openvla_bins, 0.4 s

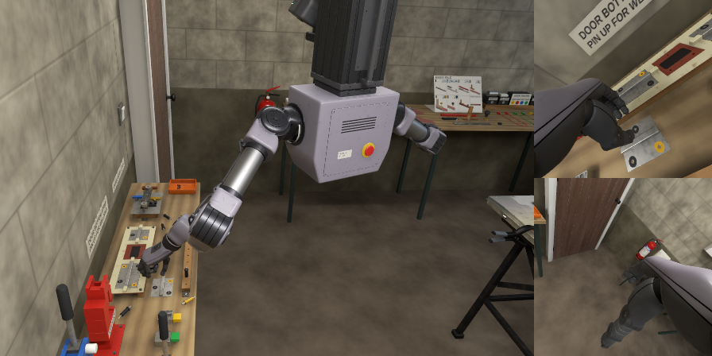R 350 -223 1924, -5 88 46, -46 -43 77, 96, tips 15 -12 123, 26 105 124, 5 106 125, -16 106 122, -40 102 103. L -384 325 1445, -7 88 46, 99 0 14, 30, tips 15 -24 124, 22 -69 126, 5 -69 125, -11 -40 66, -27 -37 59. Base. Camera 1892, 5 -88 -46

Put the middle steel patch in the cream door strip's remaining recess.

128 128 128 128 128 128 255 128 128 128 128 128 128 128 128 128 128 128 128 128 128 128 139 139 132 128 128 127 79 128 128 128 128 128 128 128 128 128 128 128 128 128 128 128 128 128 128
